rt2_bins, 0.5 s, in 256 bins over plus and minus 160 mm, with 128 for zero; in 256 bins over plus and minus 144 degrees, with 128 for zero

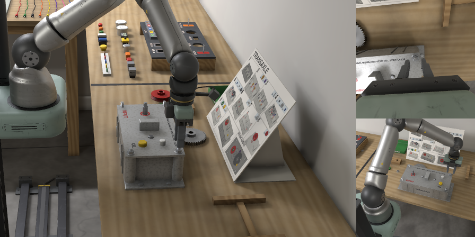R 458 -329 138, 0 0 -100, 0 -100 0, 31. Camera 173 -1766 957, 17 87 -46, 99 -16 6

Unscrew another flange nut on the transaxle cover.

0 128 128 111 128 128 128 183
